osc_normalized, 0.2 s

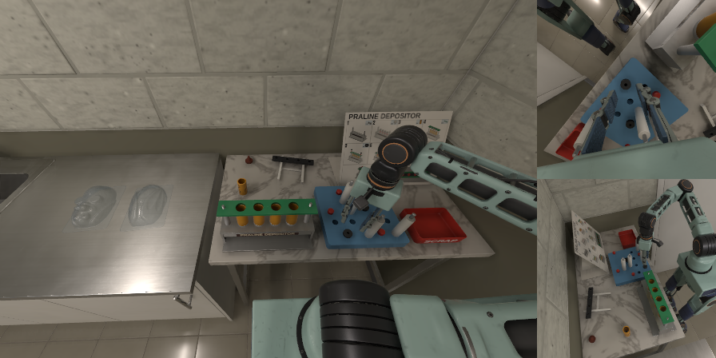R 300 -139 126, 0 1 -100, 56 83 1, 44. Base. Camera -1 132 647, 68 -2 -74, -3 -100 0

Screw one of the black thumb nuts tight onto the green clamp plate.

[0.001, -0.013, -0.150, 0.003, 0.000, 0.009, 0.37, 0.000, 0.000, 0.000]
